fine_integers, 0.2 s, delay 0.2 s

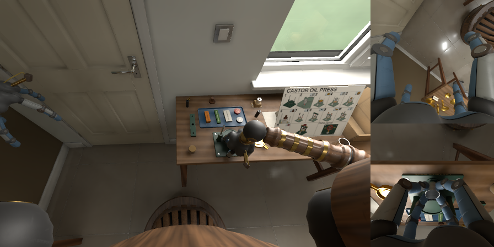R 441 -281 53, 18 -1 -98, 70 70 12, 32, tips 0 -25 179, 25 0 179, 0 27 178, -26 -1 178. L 500 609 315, 0 0 -100, 0 -100 0, 195, tips 0 110 179, 110 0 179, 0 -110 179, -110 0 179. Base. Camera 103 -2 854, 54 -3 -84, -5 -100 0
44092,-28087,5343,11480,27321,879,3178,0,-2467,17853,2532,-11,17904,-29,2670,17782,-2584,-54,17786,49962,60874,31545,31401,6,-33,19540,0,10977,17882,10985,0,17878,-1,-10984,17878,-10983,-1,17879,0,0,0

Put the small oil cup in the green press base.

44133,-28101,4322,11496,27367,809,1640,0,-1680,17457,1346,-43,17312,-57,1746,17365,-1648,-115,17335,49970,60897,31531,31407,5,-20,19540,0,10976,17882,10985,0,17878,-1,-10985,17878,-10983,-1,17879,4,-17,0
